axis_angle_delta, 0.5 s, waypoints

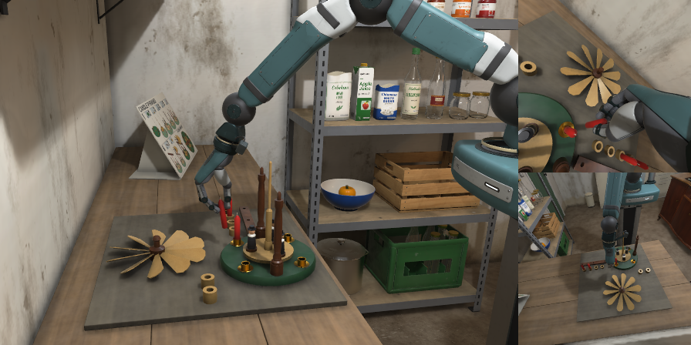R 635 -191 123, -33 -5 -94, 94 -11 -32, 8, tips 15 35 125, 24 59 125, 7 58 126. Camera 608 848 521, -6 -96 -29, -100 5 2

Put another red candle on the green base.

position: -3.2 12.1 0.5; rotation: 0.03 -0.44 0.90 8.8; gripper: 0.0; thumb: 0.0 0.3 -0.1; index: 0.0 -0.2 0.0; middle: 0.0 -0.2 0.0
